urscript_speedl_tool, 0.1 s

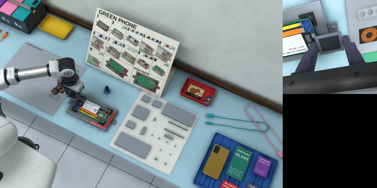R -256 1570 908, 0 100 0, -89 0 46, 48. Base. Camera 1627, 3 86 50, 100 -4 0

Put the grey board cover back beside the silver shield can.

speedl(in_tool([0.037, -0.233, 0.005, 0.00, 0.00, 0.00]), a=5)
rq_move(150)
set_base([0.000, 0.000, 0.00])
